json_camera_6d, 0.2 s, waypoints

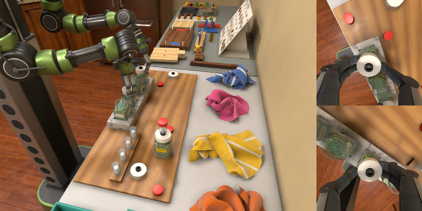R -129 -74 938, 3 79 62, 42 55 -72, 48, tips 0 -32 145, 12 32 147, -12 33 147. L -83 -185 1072, 2 78 63, 76 40 -52, 48, tips 0 33 146, 12 -31 147, -12 -33 147. Base. Camera 650, -3 -78 -63
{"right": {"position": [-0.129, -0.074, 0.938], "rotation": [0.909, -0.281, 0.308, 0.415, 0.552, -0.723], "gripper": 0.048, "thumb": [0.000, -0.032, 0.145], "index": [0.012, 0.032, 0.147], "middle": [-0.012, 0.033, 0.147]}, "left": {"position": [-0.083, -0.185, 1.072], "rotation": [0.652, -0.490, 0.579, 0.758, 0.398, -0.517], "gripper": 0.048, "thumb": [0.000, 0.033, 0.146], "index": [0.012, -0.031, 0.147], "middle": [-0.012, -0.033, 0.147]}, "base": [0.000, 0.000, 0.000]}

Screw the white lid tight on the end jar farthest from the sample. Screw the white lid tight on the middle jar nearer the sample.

{"right": {"position": [-0.129, -0.073, 0.938], "rotation": [0.985, 0.084, -0.153, -0.172, 0.620, -0.766], "gripper": 0.031, "thumb": [0.000, -0.022, 0.143], "index": [0.012, 0.024, 0.145], "middle": [-0.012, 0.023, 0.145]}, "left": {"position": [-0.083, -0.182, 1.072], "rotation": [0.964, -0.187, 0.188, 0.264, 0.596, -0.758], "gripper": 0.032, "thumb": [0.000, 0.021, 0.143], "index": [0.012, -0.023, 0.145], "middle": [-0.012, -0.024, 0.145]}, "base": [0.000, 0.000, 0.000]}
